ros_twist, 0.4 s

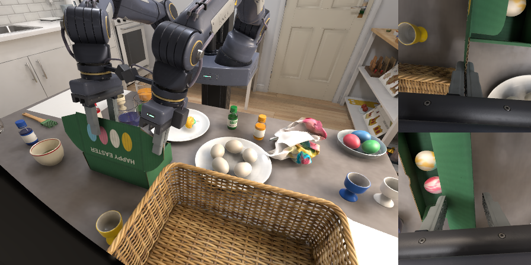R 681 -32 166, 17 0 -99, 99 1 17, 52. L 695 132 152, 17 -20 -96, -98 -1 -18, 1. Base. Camera 988 353 454, -75 -31 -59, -38 93 -1

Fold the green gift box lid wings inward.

right_twist: {linear: {x: 0.006, y: 0.000, z: -0.008}, angular: {x: 0.01, y: -0.02, z: 0.00}}
right_gripper: {position: 0.040}
left_twist: {linear: {x: 0.000, y: 0.000, z: 0.000}, angular: {x: 0.00, y: 0.00, z: 0.00}}
left_gripper: {position: 0.003}
cmd_vel: {linear: {x: 0.000, y: 0.000}, angular: {z: 0.000}}
